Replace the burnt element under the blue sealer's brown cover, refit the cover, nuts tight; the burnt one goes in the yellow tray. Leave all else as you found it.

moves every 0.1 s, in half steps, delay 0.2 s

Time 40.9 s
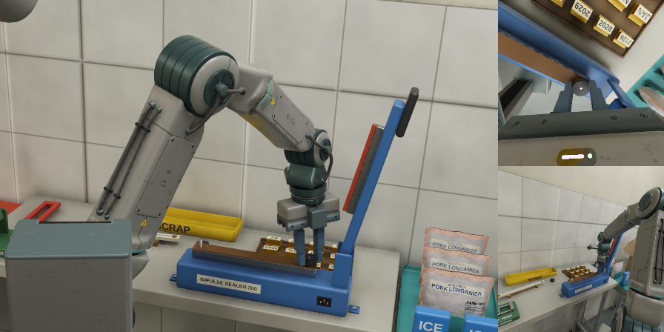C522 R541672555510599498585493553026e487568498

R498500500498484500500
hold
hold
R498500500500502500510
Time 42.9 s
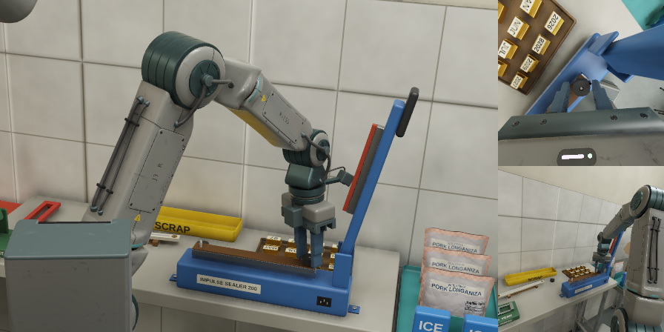C522 R540672555510599497535494407036e480567504

R500500500512620498500
R500500500514618496500
R500500500512618496500e491500507
R500500500512618496500
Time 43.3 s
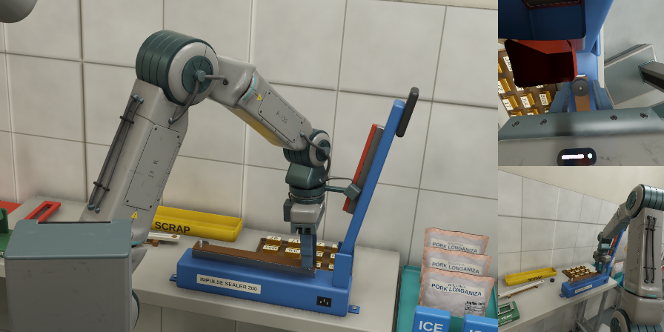C522 R540672555510599497455502411036e478567507

R500500500512620496500
R500500502512614496500
R500500500510596496500
R500500500508572497464
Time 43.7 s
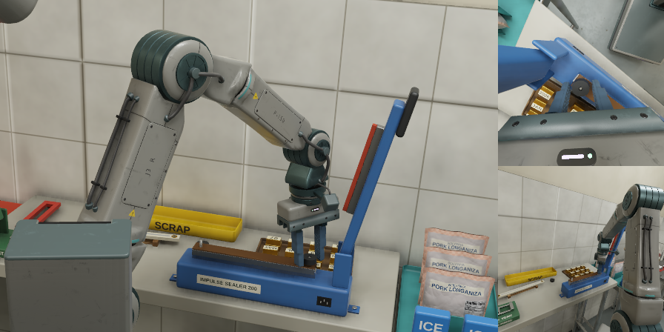C522 R540672555510599497404509472036e476567509

R500500500504540499500
R498500500502514500500
hold
R500500500500492498500
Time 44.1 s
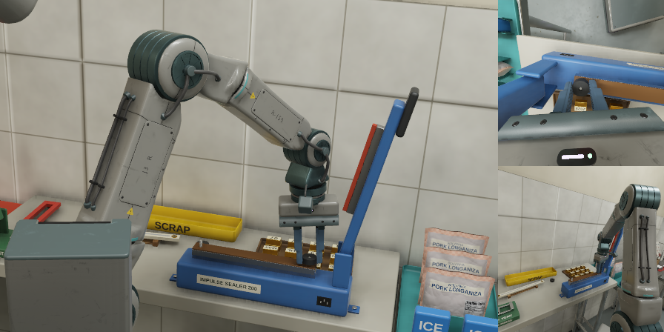C522 R540672555509600497401510505027e475567511

R500500500496454501500
R500500500492410501500
R500500500488386502500e513496482
R500500500488382502500
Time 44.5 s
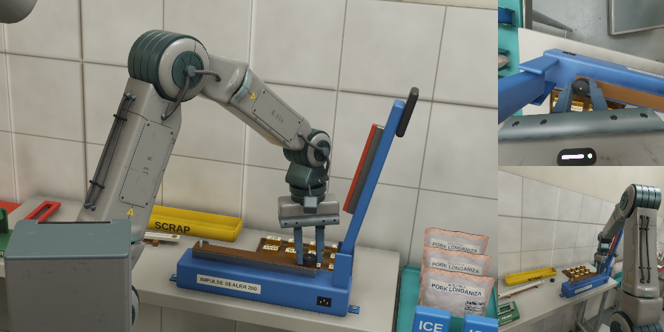C522 R540672555510599498403509476026e476567510

R500500500486382504500
R500500500486382504500
R500500500486382504500
R500500500486382504500
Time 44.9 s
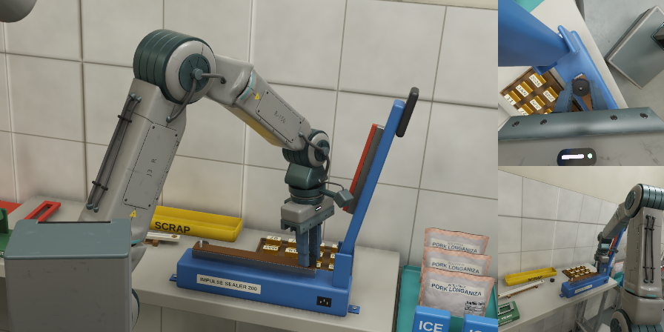C522 R540672555510599498452503412026e478567507

R500498500485382504500
R500498500484380503500
R500498500482380503500e517504489
R500498500482380501500
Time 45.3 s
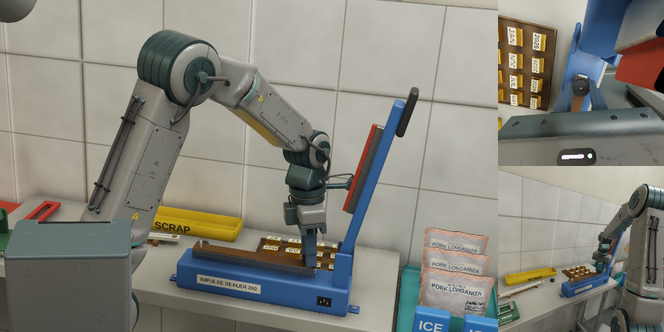C522 R540672555510600500531497405026e480567504

R500498500482382501500
R500500500484382501500
R500500500486382500500
R500500500486380500500
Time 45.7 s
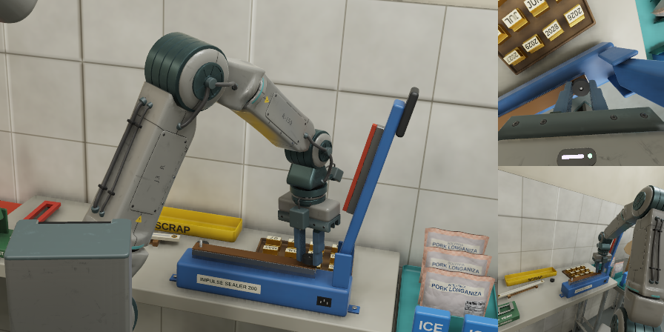C522 R540672555509600498591491459026e483567501

R500500500486380500500e514502486
R500500500486384500500
R500500500490404500500
R498500500494430499510
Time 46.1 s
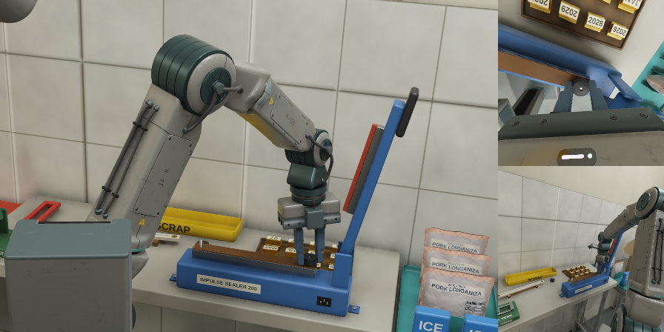C522 R540672555509600497592493539026e486568499

R498500500496460501500
hold
hold
R500500500502508500500
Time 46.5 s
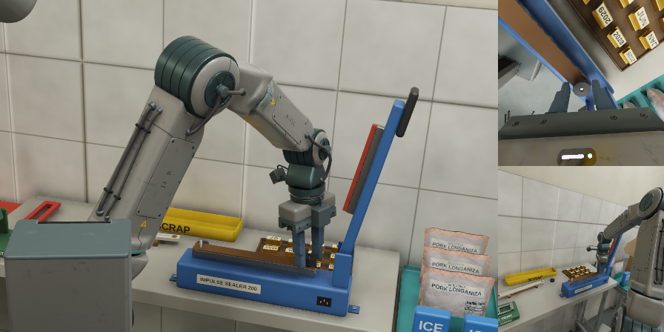C522 R540672555510599497574495568036e487568498

R500500500506546497500
R500500500510588496500
R500498500512614496500
R500498500512618498500e492498511
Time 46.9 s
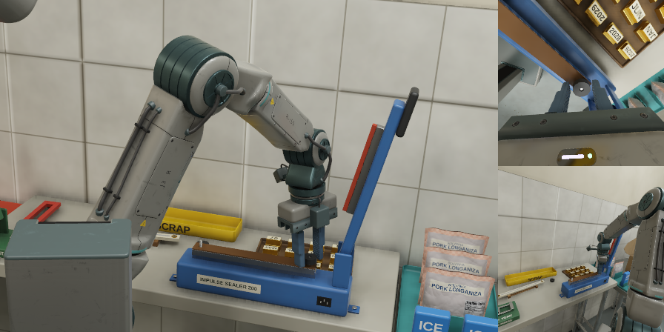C522 R540672555510599498590492543036e485568499

R500500500512618498500
R500502500512618498500
R500500500512620496500
R500498500512620496500
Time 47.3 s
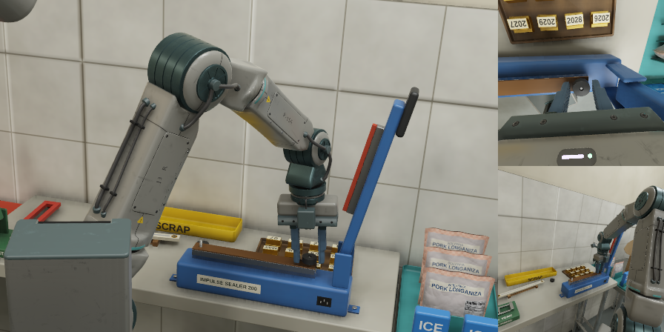C522 R540672555510599497592490463036e483567502

R500500500512618496500
R500500500514618496500
R500500500514618496500e491500507
R500498500512618496500
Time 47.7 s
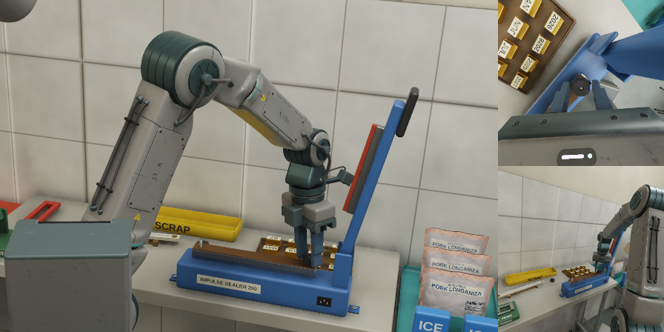C522 R540672555510599497535494406036e480567505

R500500500512618496500
R500500500512618496500
R500500500514618496500
R500500500514618496500
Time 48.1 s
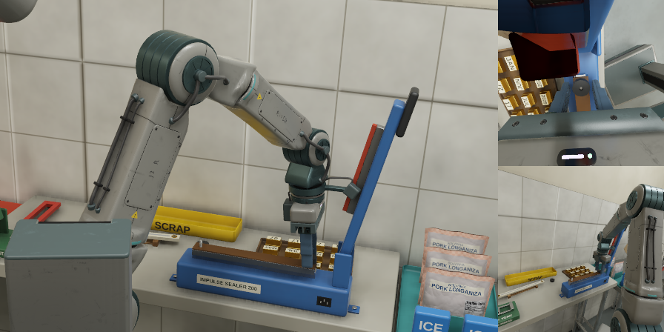C522 R540672555510599497455502411036e478567507

R500500500512618496500
R500500500512614498500
R500500500510596498500e495500505
R500500500508572497464
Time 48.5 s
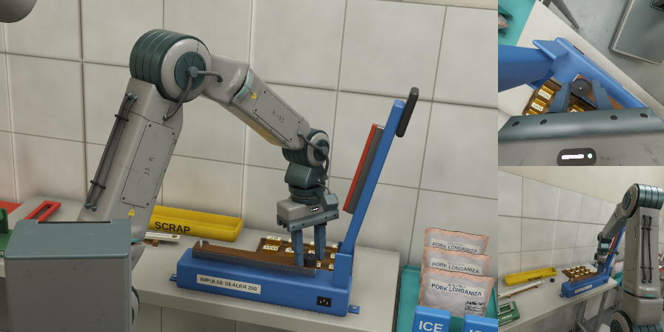C522 R540672555510599497405509471036e476567510

R500500500504540497500
R500500500502516500500
hold
hold
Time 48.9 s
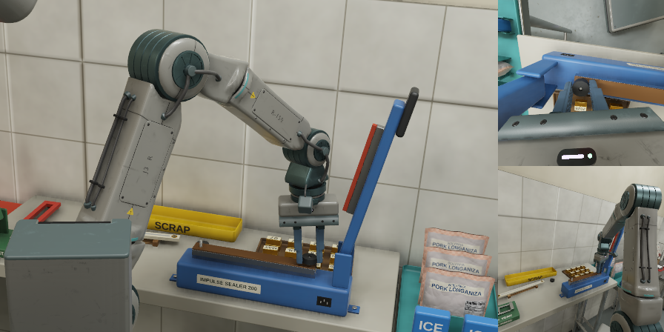C522 R540672555510599497401510505027e475567510

hold
R498500500496454501500
R498500500490408502500
R498500500488382504500
R498500500486380504500
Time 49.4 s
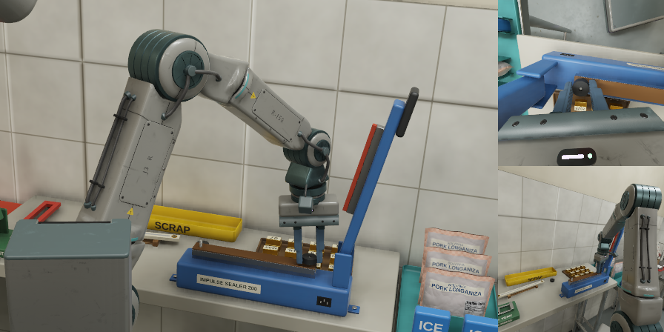C522 R540672555510599498401510486027e476567509

R500500500488382504500
R500500500488382504500
R500500500486382504500e516500483
R500500500484380503500
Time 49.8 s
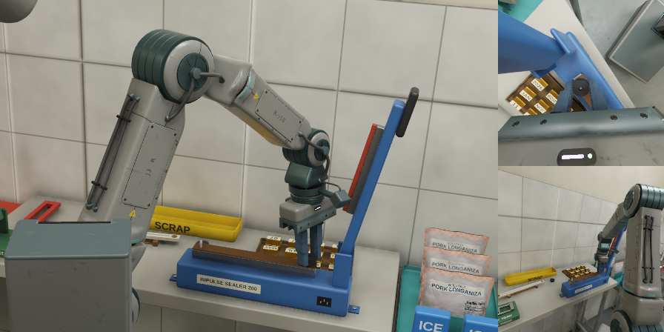C522 R540672555510599498443504418026e478567507

R500500500484380503500
R500500500484382503500
R500500500482382503500
R500498500482382503500
